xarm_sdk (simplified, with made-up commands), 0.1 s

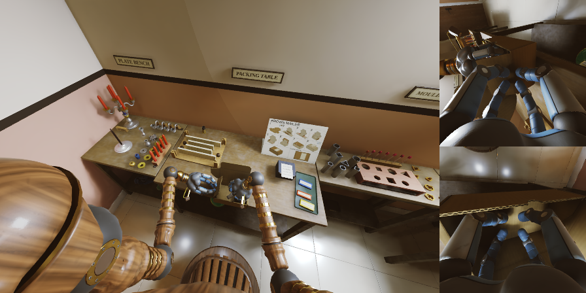R 527 30 807, 3 36 -93, 66 69 29, 38, tips 0 -27 177, 30 0 179, 0 30 179, -30 0 179. L 511 167 865, 13 -85 -50, -61 33 -72, 26, tips 0 23 179, 22 0 178, 0 -23 179, -22 0 179. Base. Camera 107 21 1755, 64 16 -75, 24 -97 0
right.set_servo_cartesian([527.4, 30.3, 807.3, 162.4, -12.6, 140.5])
right.set_gripper_position(164)
right.move_thumb(0.0, -27.1, 177.0)
right.move_index(29.5, -0.2, 178.9)
right.move_middle(0.4, 30.1, 178.7)
right.move_ring(-29.7, -0.3, 178.7)
left.set_servo_cartesian([511.0, 167.4, 865.4, -125.0, -28.6, -153.0])
left.set_gripper_position(113)
left.move_thumb(0.0, 22.8, 178.9)
left.move_index(22.4, -0.4, 178.2)
left.move_middle(-0.2, -22.7, 178.8)
left.move_ring(-22.3, -0.1, 178.6)
base.move(0.0, 0.0, 0.0)

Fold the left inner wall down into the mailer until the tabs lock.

right.set_servo_cartesian([523.8, 29.2, 791.1, 162.0, -13.1, 140.7])
right.set_gripper_position(262)
right.move_thumb(0.0, -49.3, 185.1)
right.move_index(30.2, -0.2, 179.1)
right.move_middle(0.4, 30.2, 178.6)
right.move_ring(-32.3, -6.8, 180.1)
left.set_servo_cartesian([512.4, 157.6, 862.3, -134.5, -24.1, -147.1])
left.move_index(24.3, -1.1, 180.0)
left.move_middle(-0.1, -22.9, 178.8)
left.move_ring(-22.4, -0.1, 178.6)
base.move(0.1, -0.1, 0.0)
